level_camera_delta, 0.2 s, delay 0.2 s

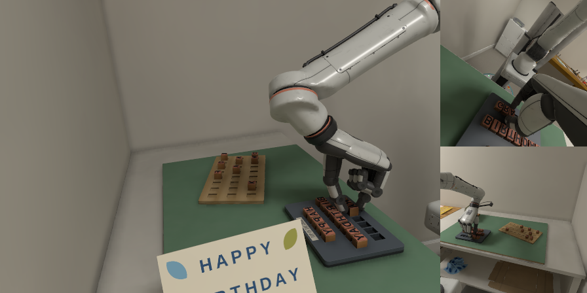R 258 381 618, 2 100 -3, 99 -2 15, 8, tips 21 46 176, 22 86 178, 9 64 89, -15 61 80, -31 59 72. Base. Camera 431, -3 34 94, 100 9 0

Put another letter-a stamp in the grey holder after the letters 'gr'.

R502488501500500499513t500490500i499511500m500499506r500497505l501498504 B500500500
